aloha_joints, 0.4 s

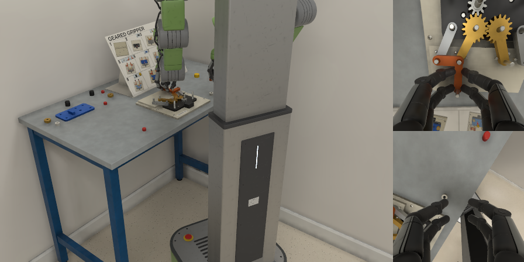R joints -11 -49 68 84 134 129 -89, 344 -145 89, 0 0 -100, -59 -81 0, 36, tips 19 -26 147, 18 26 146, -18 26 147, -18 -26 147. L joints -18 6 8 92 130 134 83, 460 77 41, 0 0 -100, -43 90 0, 9, tips 19 12 146, 18 -13 146, -18 -14 146, -18 12 146. Torso joints 830. Base. Camera -1185 742 776, 79 -39 -48, -45 -89 -1
[-0.307, 0.103, 0.143, 1.602, 2.273, 2.342, 1.457, 0.07, 0.019, 0.012, 0.146, 0.018, -0.013, 0.146, -0.018, -0.014, 0.146, -0.018, 0.012, 0.146, -0.196, -0.849, 1.180, 1.468, 2.331, 2.260, -1.561, 0.29, 0.019, -0.026, 0.147, 0.018, 0.026, 0.146, -0.018, 0.026, 0.147, -0.018, -0.026, 0.147, 0.830, 0.000, 0.000, 0.000]

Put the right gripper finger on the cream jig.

[-0.307, 0.102, 0.146, 1.604, 2.269, 2.348, 1.453, 0.16, 0.019, 0.020, 0.145, 0.018, -0.020, 0.146, -0.018, -0.022, 0.146, -0.018, 0.020, 0.146, -0.206, -0.836, 1.170, 1.460, 2.337, 2.252, -1.551, 0.29, 0.019, -0.025, 0.147, 0.018, 0.026, 0.146, -0.018, 0.026, 0.147, -0.018, -0.026, 0.146, 0.830, 0.000, 0.000, 0.000]
